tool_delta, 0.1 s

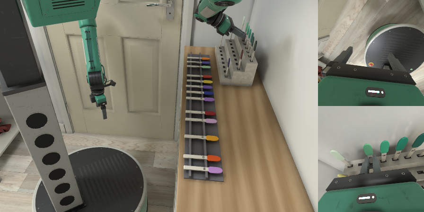R 377 444 1070, 88 47 -9, -10 0 -99, 11. L -308 886 1078, 0 100 0, 47 0 -88, 110. Camera 1412, 1 62 78, 100 -1 0

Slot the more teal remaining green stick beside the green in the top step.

R500500500500500500516 L500500500500500500500
